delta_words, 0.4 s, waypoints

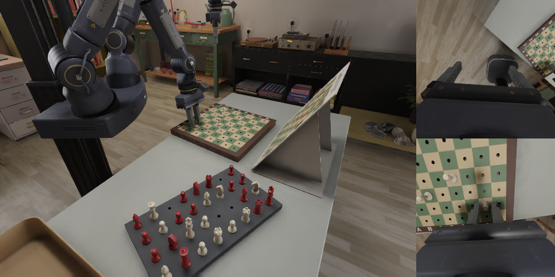R -63 417 766, 13 99 -11, -61 0 -79, 24. L 32 179 1186, 0 100 0, -2 0 -100, 110. Base. Camera 468, -1 55 84, 100 2 0

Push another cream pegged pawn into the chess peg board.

R up 10 tipaway 0 L right 0 tipaway 0 B500500500
